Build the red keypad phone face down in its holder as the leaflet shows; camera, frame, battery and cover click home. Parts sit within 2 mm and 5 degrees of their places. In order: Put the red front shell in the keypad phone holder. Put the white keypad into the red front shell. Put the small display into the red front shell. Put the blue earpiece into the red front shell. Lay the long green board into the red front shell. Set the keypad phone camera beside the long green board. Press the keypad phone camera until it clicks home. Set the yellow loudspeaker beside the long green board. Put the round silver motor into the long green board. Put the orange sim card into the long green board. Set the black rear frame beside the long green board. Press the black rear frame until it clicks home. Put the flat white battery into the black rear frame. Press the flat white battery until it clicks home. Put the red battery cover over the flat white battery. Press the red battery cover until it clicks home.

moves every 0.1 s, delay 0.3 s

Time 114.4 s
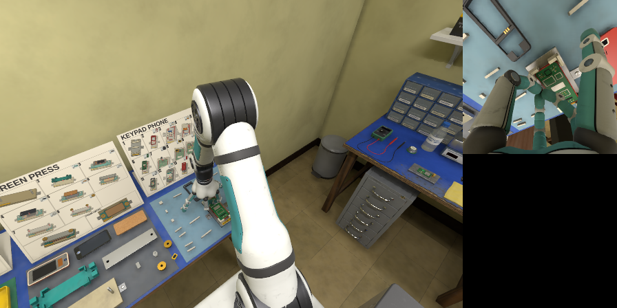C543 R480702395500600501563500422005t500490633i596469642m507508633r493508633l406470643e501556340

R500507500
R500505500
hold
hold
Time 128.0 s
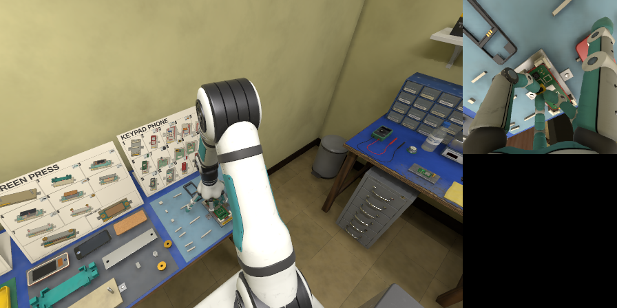C543 R484704394502600502562500421012t500486633i607465635m508512633r492511633l398467638e503556340

hold
hold
hold
hold
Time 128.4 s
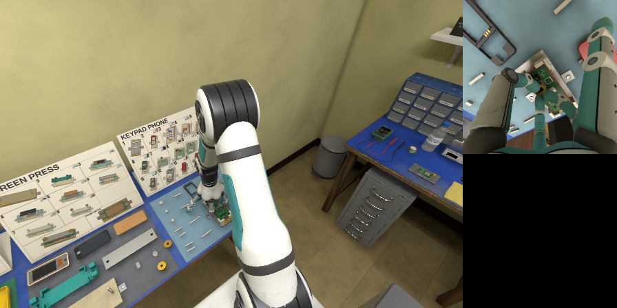C543 R484705394502600502562500421012t500486633i607465635m508512633r492511633l398467638e502557341

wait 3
R500500499500501502500
R500501499501502503500
R501502499
R501502499
R500502499
hold
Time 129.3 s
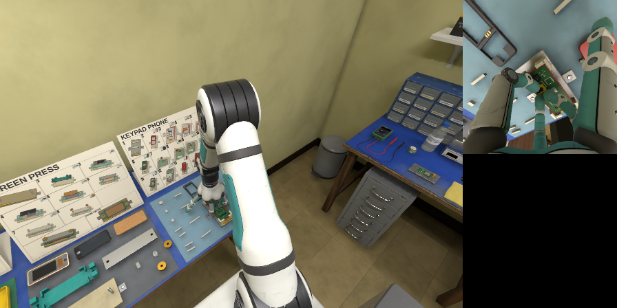C543 R484706394500600503560502420012t500486633i607465635m508512633r492511633l398467638e503556341

R501500499
Rm500497499
hold
hold
R501500500t500501499m500499499r500499499
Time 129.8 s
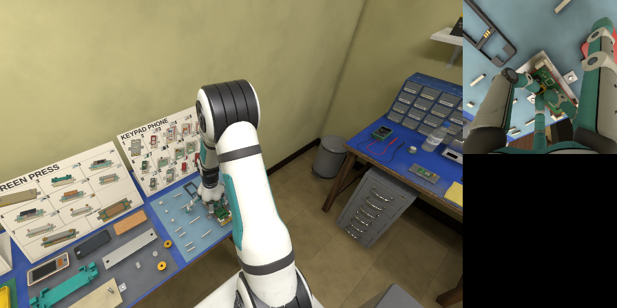C543 R484707394500600503560502420012t500486633i607465635m508512633r492511633l398467638e502557342

Rt500499500m499500500r501500500
Rm499501500r500501500
R500498499t500499500m500502500r499501500
R500497499t500498500m501502500r498502500l499500500
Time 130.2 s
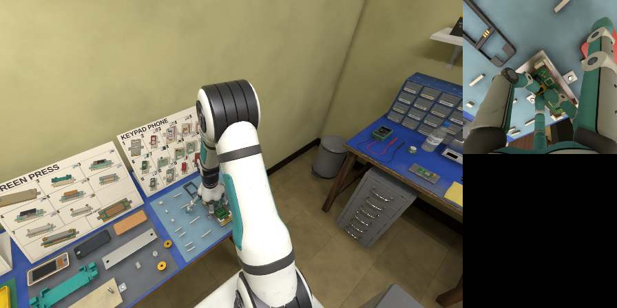C543 R484707394500600503560502420013t500486633i607465635m509511633r492511633l398467638e502557342

R501495499t500497500i502499498m502503500r498503500l496499497
R501490499i504499496l494498495
R501486500i505499496m501501500l493498494
R500486500i504499496l493498494
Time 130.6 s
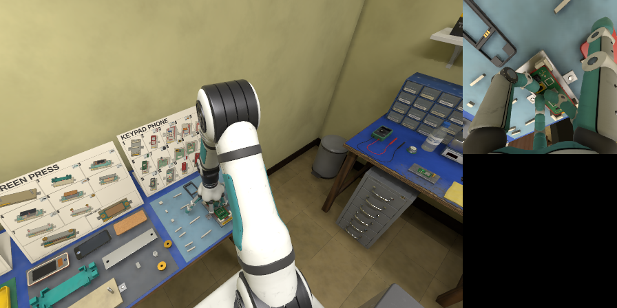C543 R484706394500600503560502420015t500485633i607465635m509513633r491512633l398467638e502557341

R501488499i503499497
R501491500l497499497
R501493500
hold
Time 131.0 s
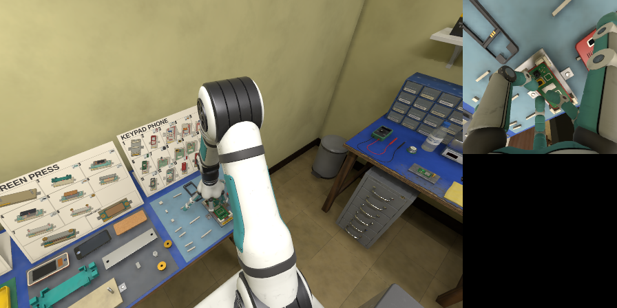C543 R484702394500600503560502420020t500482633i611464631m511514633r490515633l391465632e503554339

hold
hold
R502499510t500501499m499499499r501499499
R505499523t500502498i497501503m498498498r501498498l503501503
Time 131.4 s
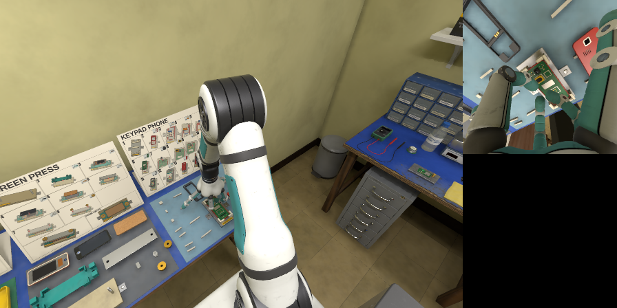C543 R484699394500600503560502420020t500482633i613464629m511514633r490515633l388464629e504553337

R509500540t500501499i500499500m499499499r500499499l499500500
R511500554499500500500t500501499i497501503m499499499r501498499l503501503
R512500562t500501500i495502504l505502504
R513500565499501500500i494502505l506502505
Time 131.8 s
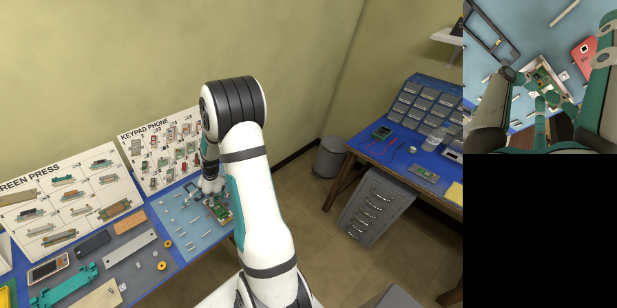C543 R485699399500600503560502420018t500483632i612464630m510514632r490514632l388464630e505554339

R513500565i494502505l506502505
R512500562i495501504l505501504
R511499554500500500500i496501503m500499500l504501503
R509499545
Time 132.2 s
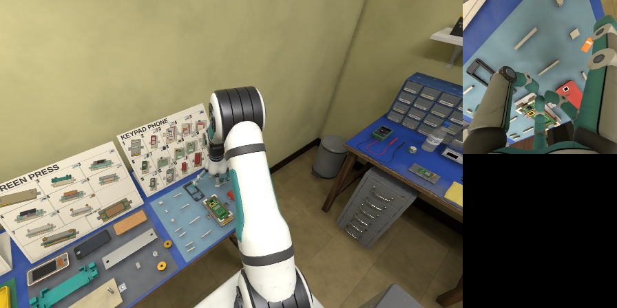C543 R490699424500600501560501420015t500484631i607465634m509513631r491512631l393465634e507566352

R506499531
R504500518t500499501i510497492m500501501r499501501l490497492
R502501508
R500503501
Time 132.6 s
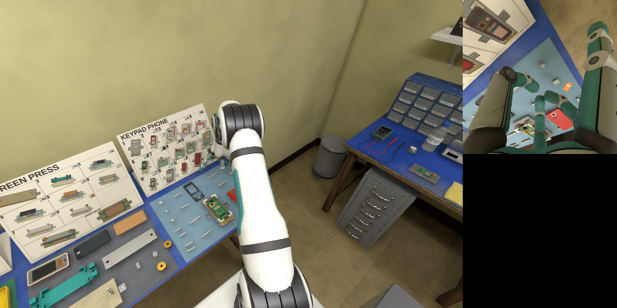C543 R494699448500600499560499420015t500485631i603466637m509512631r491512631l397467637e509583363

R499503499i503499497r500500501l497499497
hold
R500500499
Ri502499498l498499498
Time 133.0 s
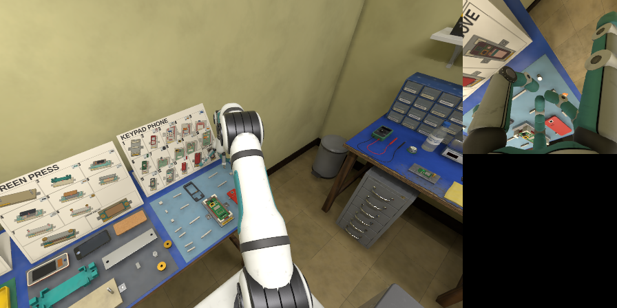C543 R495700453500600500560500420016t500484632i612464630m509513632r490513632l388464630e510588365

Ri503499497
hold
Ri501500499l499500499
Ri501500499
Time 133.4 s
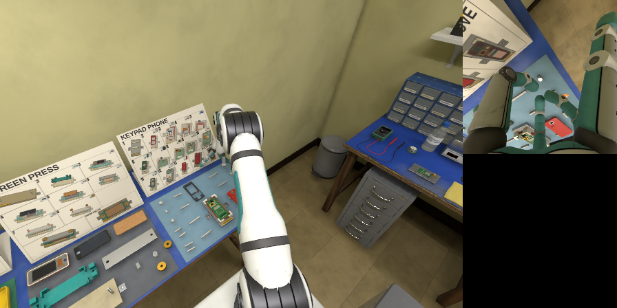C543 R495701453500600500560500420016t500484632i611464631m509513632r491513633l389464631e510588365

hold
Ri502499498
R501504499l498499498
R501513498
R501518498i501500499
R501518498
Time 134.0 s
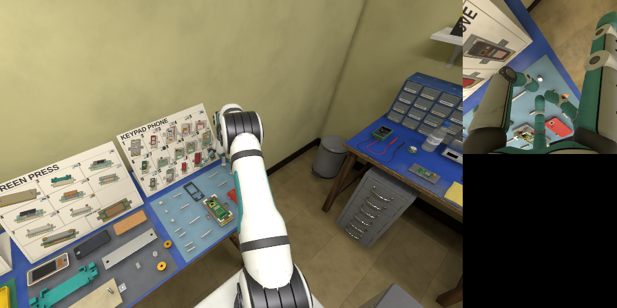C543 R495701453500600500560500420016t500484632i612464630m509513632r491513633l389464631e510588365

R501514498
R500510498
R500505499
hold
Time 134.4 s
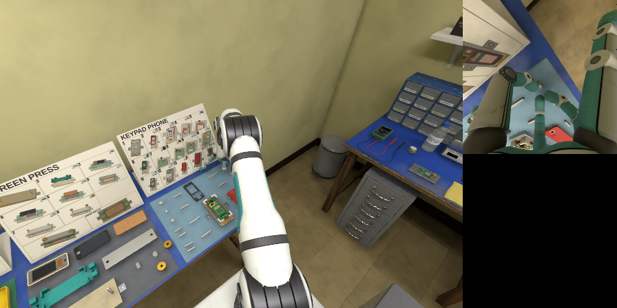C543 R496709453500600500560500420016t500484632i612464630m509513632r491513633l387463629e510592367

R500500499
hold
hold
hold
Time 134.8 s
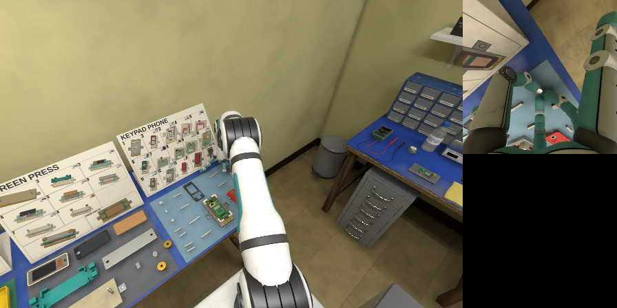C543 R496711453500600500560500420016t500484632i611464631m509513632r491513633l387463629e510594367

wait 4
Rt500503501m499497501r502497500
Rt500504501m498496501r503496500
Rt500505500m497496500r503496500
Rt500506500m496496500r503496500
Rt500501499m498498499
Rt500503497i501500499m498498497r502498497l501501501
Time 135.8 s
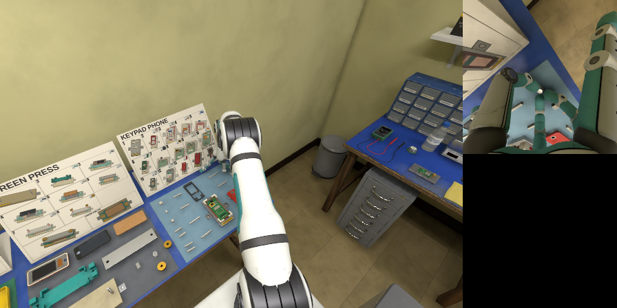C543 R496712453500600500560500420012t500486633i611464631m508511633r492511633l387463629e510594367

R500500498i498501502m498497496r502497496l504501504
Ri496501503l506502505
R500497499i496501504l506502505
R500495499i496501503l506502505
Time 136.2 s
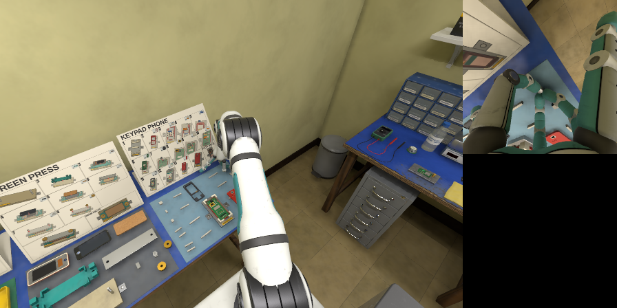C543 R496711453500600500560500420008t500487634i611464631m507510634r493509634l387463629e509594367

R500491498i495502504l506502505
R500488498m498499499l506502504
R500487499i496501503l503501502
R501487499l502501501
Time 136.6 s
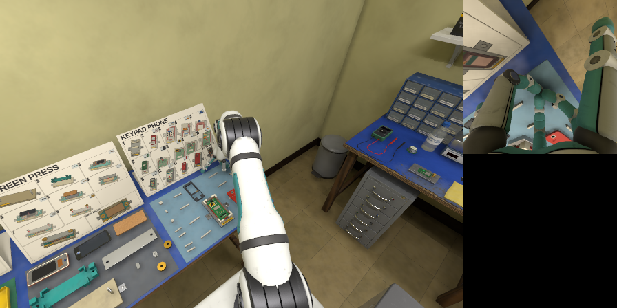C543 R495711453500600500560500420005t500490632i606465635m507508632r493508632l394465635e510593367

R501488500l503501502
R500488500
R500492499
hold
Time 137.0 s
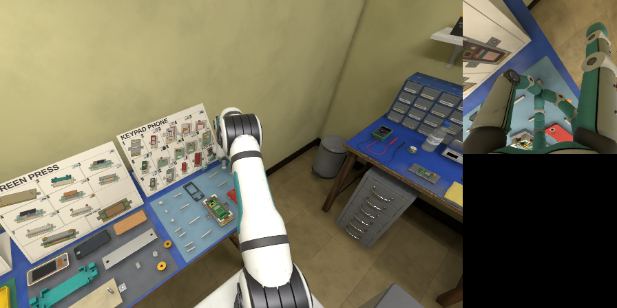C543 R495706452500600500560500420005t500490632i602467638m507508632r493508632l399467639e510590366

R500498499
hold
hold
R503498489
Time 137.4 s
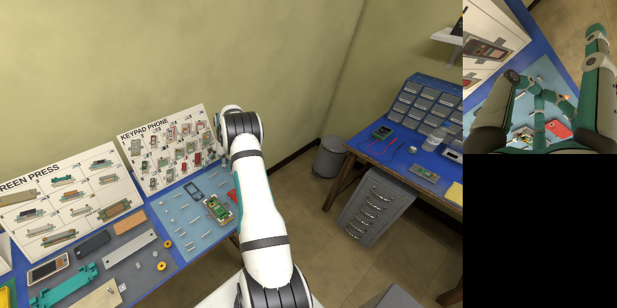C543 R495703453500600500560500420005t500490632i601467639m507508632r493508632l402468641e510588365

R506497476
R508494460
R508494447500499500500
R506494439
R502496435499499500500
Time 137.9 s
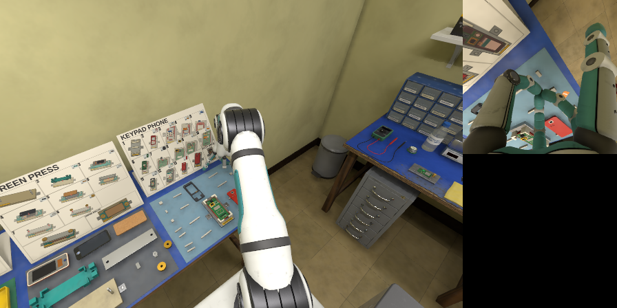C543 R497702448500600500560500420005t500490632i601467639m507508632r493508632l402468641e510583363

R496498434499499500500
R490500436499499500500
R483503447
R478505460
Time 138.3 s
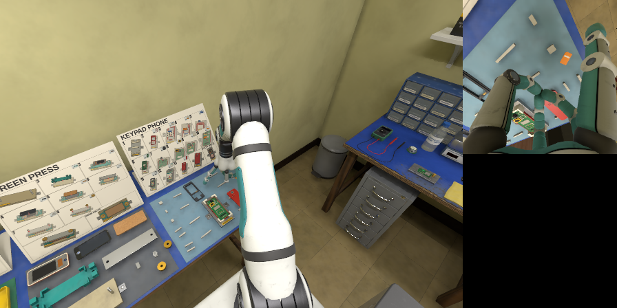C543 R499700423500600501561501421005t500490632i601467639m507508632r493508632l402468641e511565352

R480505475
R486504487
R493505495
R498506498
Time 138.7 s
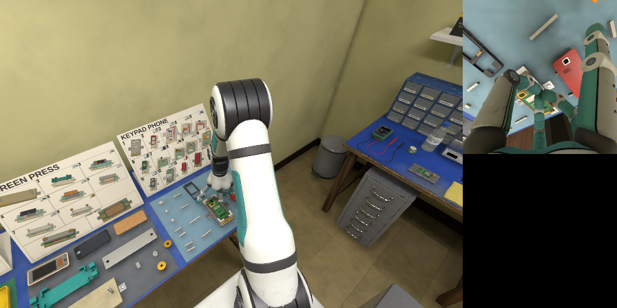C543 R492702401500600500562500421005t500490632i601467639m507508632r493508632l402468641e507557343

R501506499
R501505500
R501503500
hold
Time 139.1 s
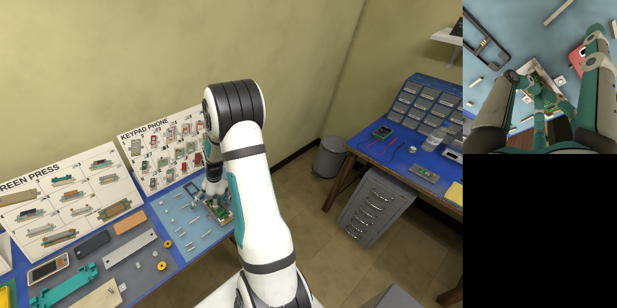C543 R488704397500600500562500421005t500490632i601467639m507508632r493508632l402468641e505557343

hold
hold
hold
hold
hold
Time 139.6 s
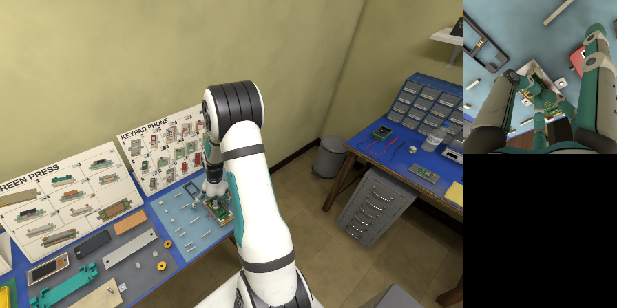C543 R488706397500600500562500421005t500490632i601467639m507508632r493508632l402468641e505558344

hold
hold
R501501499
R501502499
hold
R501501500
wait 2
R500500499
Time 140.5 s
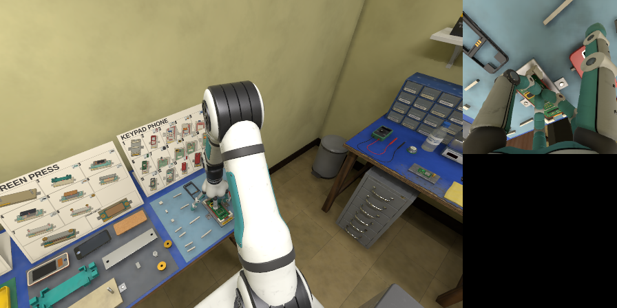C543 R488707397500600500562500421005t500490632i601467639m507508632r493508632l402468641e505559344

hold
hold
hold
R501500499m499500500r501500500
Rt500499500m500501500r500501500
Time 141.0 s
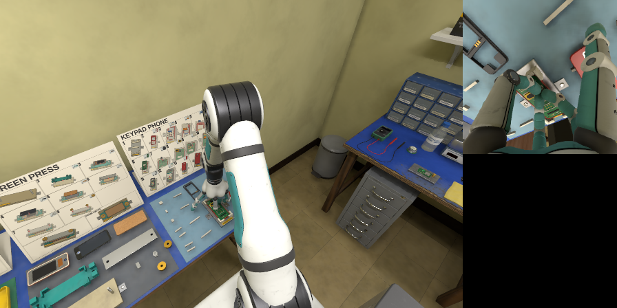C543 R488707397500600500562500421005t500490632i601467639m507508632r493508632l402468641e504559344

R501498499m501501500r499501500
R501497500t500498500
R501495500t500496500i505498496m502503500r498504500l493498495
R500490500t500496501i508497493l489496492
R500486499i509497493m501503501r499503501l488496491
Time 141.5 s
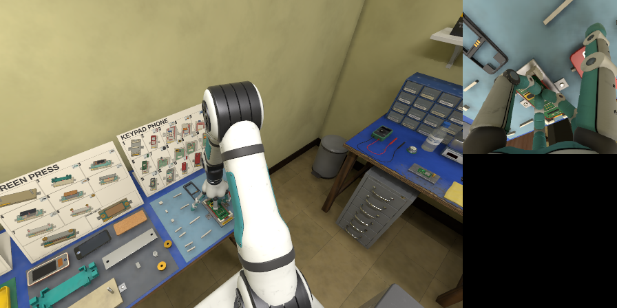C543 R488707397500600500562500421006t500489631i601467639m507509632r493508632l402468641e504559344

R501485499i507498494l492497493
R501486499r500501501l496499496
R501488500i502500498l498499498
R500492499l496499496
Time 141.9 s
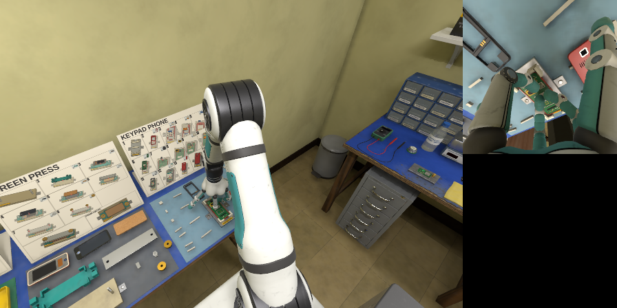C543 R488704397500600500562500421013t500485632i608465633m509511632r491511632l392465634e505557342

Ri501500499l496499496
Rl497499497
R501499500
Rl498499498
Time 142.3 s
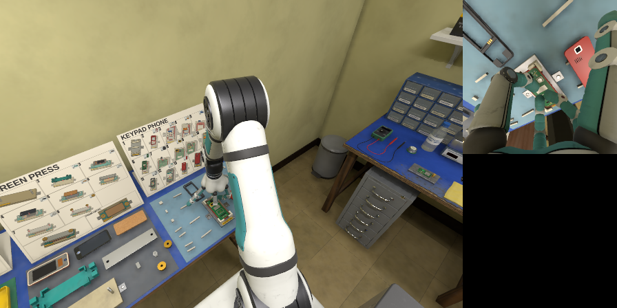C543 R488699397500600500562500421014t500485632i612464630m509512633r491512633l390464632e506554340

Rl496499496
Rl497499497
hold
R501500500l497499497
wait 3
R502499501501493500500t500496500m502503500r498503500
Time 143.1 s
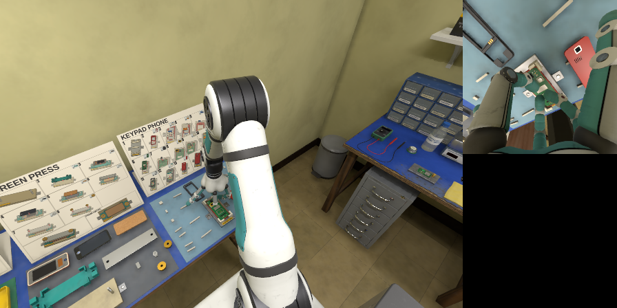C543 R488699397500600500562500421014t500485632i612464630m509512633r491512633l389464631e506554340

R503499504501484500500t500493500m504506500r496506500
R505500507500472500500t500492500m505507500r495507500
R507500510500462500500
R508500511500456500500
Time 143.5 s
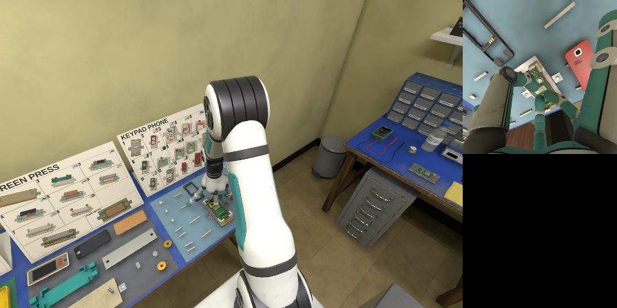C543 R488699398500600500567500426018t500483632i612464630m510513633r490513633l389464631e506554340

R508500511500454500500
R508500511500454500500
R508500511500454500500
R508500512500454500500
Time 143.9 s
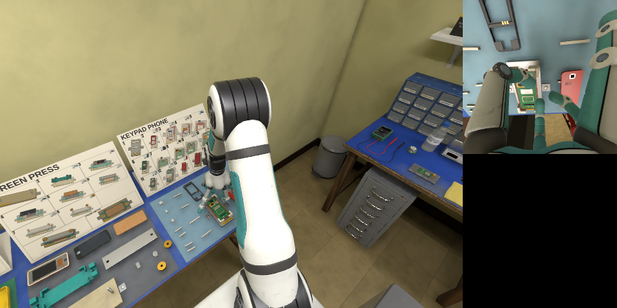C543 R491699402500600500597500475032t500476632i612464630m514519633r486519633l388464630e507556342

R508501512500454500500
R508500512500454500500
R508500511500454500500
R507500511500454501500
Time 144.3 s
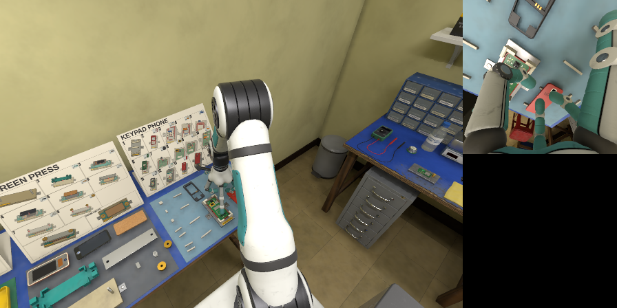C543 R494700408500600500590500543032t500476632i612464629m514519633r486520633l388464630e509558344

R507500511500454501500
R508500512501454500500
R508500511501454500500
R508500511500454500500
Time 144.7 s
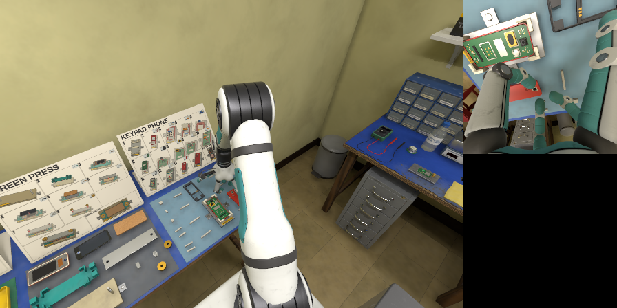C543 R497700413499600499542501591032t500476632i612464629m514519633r486520633l388464630e510560347

R508500512500454500500
R508500512500454500500
R507500511501454500500
R507500511501454500500
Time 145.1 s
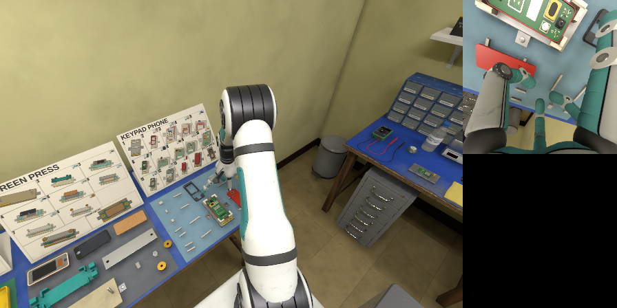C543 R500700418500600499474500597032t500476632i612464629m514519633r486520633l388464630e512563350

R507500511500454500500
R508500511500454500500
R508500512500454500500
R507500512501454500500
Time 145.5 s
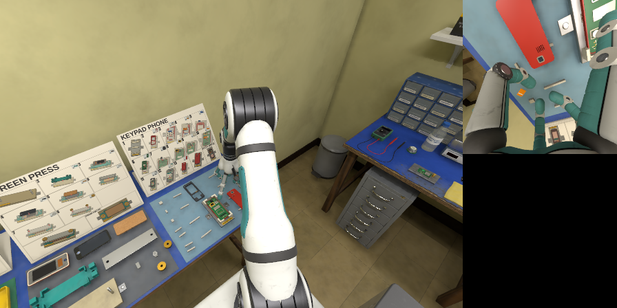C543 R503701424500600500418500558032t500476632i612464629m514519633r486520633l388464630e513565352

R507501511501454500500
R508500511500454500500
R508499511500454500500
R507500511501455500500
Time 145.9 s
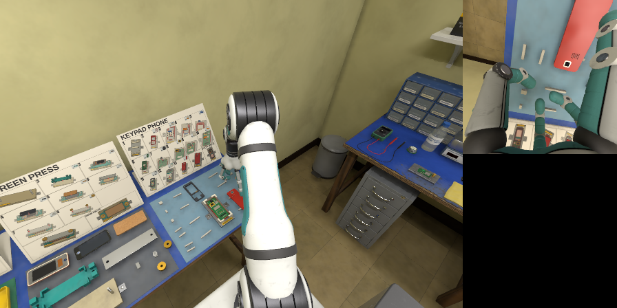C543 R507701429500600500400500492032t500476632i612464629m514519633r486520633l388464630e515568355

R507500510501456500500
R506500509500461500500
R505500508500467500500
R504499505500477500500
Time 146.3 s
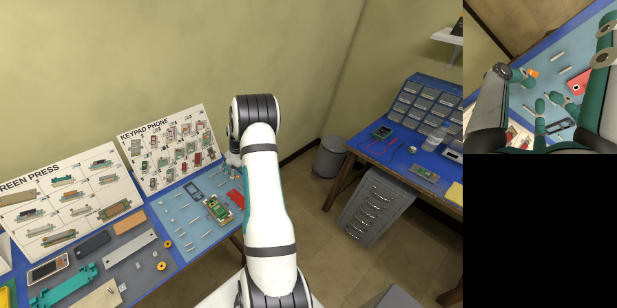C543 R510702434500600500428500431032t500476632i612464629m514519633r486520633l388464630e516571357

R503499502500487500500
R501501500501494500500
R500504499
R500503499
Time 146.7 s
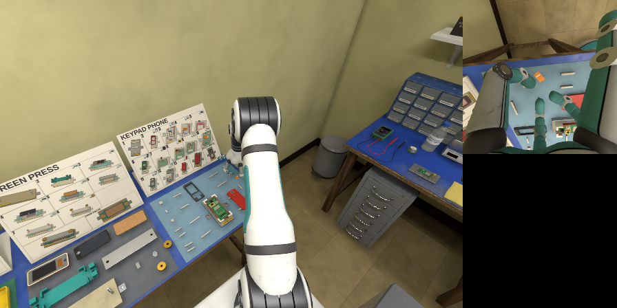C543 R512702437500600499464499407032t500476632i612464629m514519633r486520633l388464630e517574359

R500501499
R500500499
hold
hold
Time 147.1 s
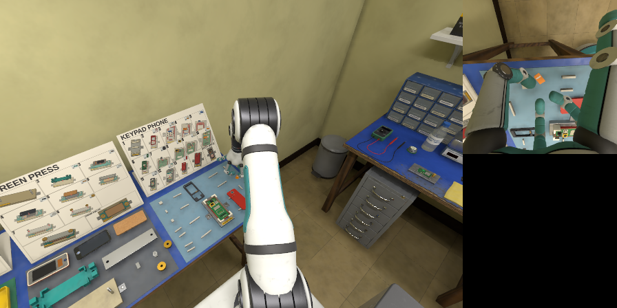C543 R512703437500600500467500406032t500476632i612464629m514519633r486520633l388464630e517575359

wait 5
R500507499
R499516498
R499519498
R500517499
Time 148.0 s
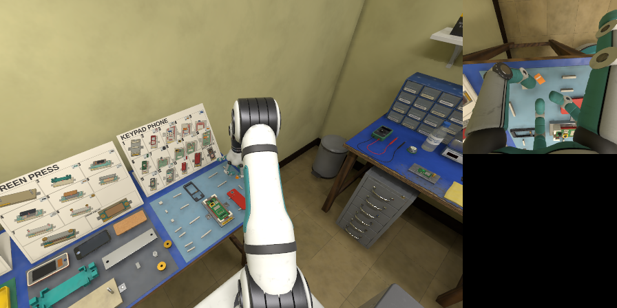C543 R512704437500600500467500406032t500476632i612464629m514519633r486520633l388464630e517575360

R501512499
R501507499
R500503499
hold
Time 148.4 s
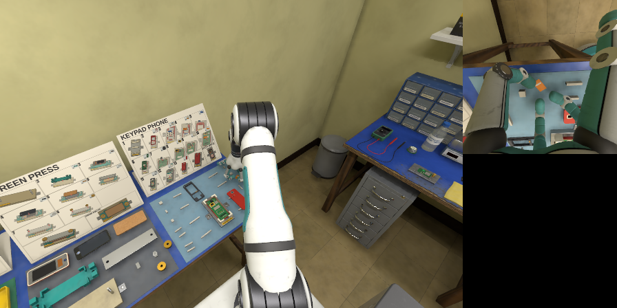C543 R511711437500600500467500406032t500476632i612464629m514519633r486520633l388464630e517579362

hold
hold
hold
Rt500504500m498498500r502497500l499500499
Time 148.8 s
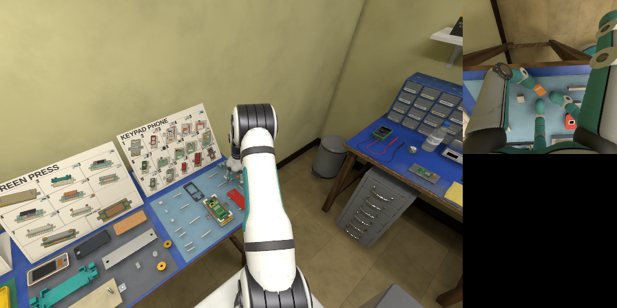C543 R512713437500600500467500406032t500476632i612464629m514519632r486519632l388464630e517581363

Rt500505500m497496500r503496500
Rt500505500
Rt500504500m497496500r503496500l498499498
Rt500504500m497496500r503496500
Rt500499500m499500500r499500500
Rt500501498i498501502m499499498r501499498l500500499
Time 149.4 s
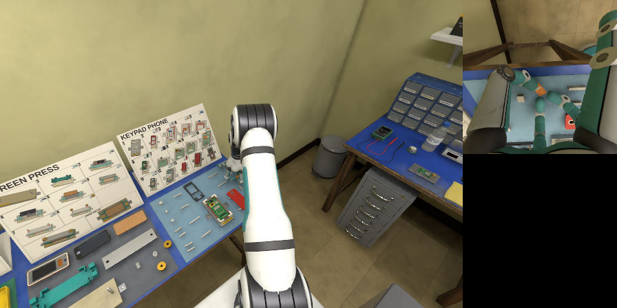C543 R512713437500600500467500406023t500481632i612464629m512516632r489516632l390464631e517581363

Rt500502498i496501504l502501502
R500499499t500503499i495502505m499498499r502498499l503501503
R500496499i494502505l502501502
R500492499i497501502
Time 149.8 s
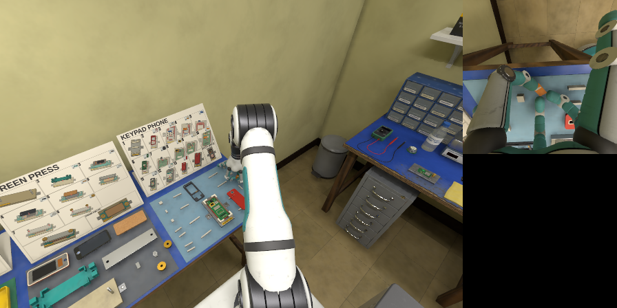C543 R512713437500600500467500406022t500481632i611464630m511515632r489515632l390464632e517581363

R501488499
R501484499i497501502m498498499l501500501
R500481499
R500481500
